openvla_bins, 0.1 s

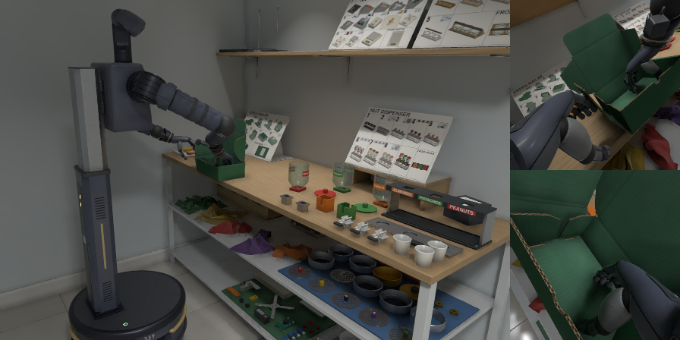R -174 14 2066, -2 96 27, 48 -23 85, 72, tips 14 3 124, 20 89 126, 4 91 125, -12 92 122, -28 94 108. L -350 -86 2166, 46 87 20, -87 48 -13, 64, tips 15 -8 124, 21 -87 125, 4 -87 125, -12 -87 122, -27 -88 109. Base. Camera 1354, 2 -96 -26

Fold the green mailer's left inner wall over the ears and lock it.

128 128 128 128 128 128 194 128 128 128 128 128 128 128 128 128 128 128 128 128 128 128 129 125 127 130 133 140 170 128 128 128 128 128 128 128 128 128 128 128 128 128 128 128 128 128 128
